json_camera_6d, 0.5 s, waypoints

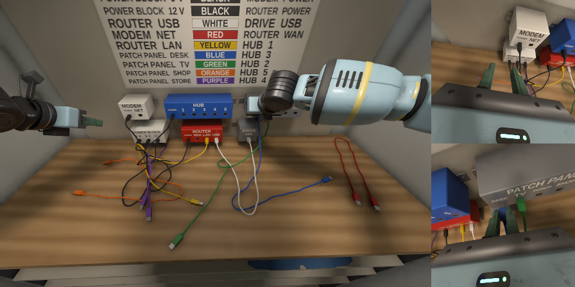R 153 -105 572, -1 9 100, 100 1 1, 14. L -381 -65 473, 8 -1 100, 100 5 -8, 34. Base. Head 0 40. Camera 478, 0 -76 -64
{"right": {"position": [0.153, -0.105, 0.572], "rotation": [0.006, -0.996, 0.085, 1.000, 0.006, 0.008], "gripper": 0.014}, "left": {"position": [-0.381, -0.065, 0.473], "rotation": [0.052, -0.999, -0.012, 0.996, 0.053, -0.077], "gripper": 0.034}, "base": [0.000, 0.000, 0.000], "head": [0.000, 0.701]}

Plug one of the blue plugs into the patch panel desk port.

{"right": {"position": [0.152, -0.114, 0.582], "rotation": [0.006, -0.996, 0.084, 1.000, 0.007, 0.008], "gripper": 0.000}, "left": {"position": [-0.381, -0.065, 0.473], "rotation": [0.052, -0.999, -0.013, 0.996, 0.052, -0.076], "gripper": 0.034}, "base": [0.000, 0.000, 0.000], "head": [0.000, 0.700]}
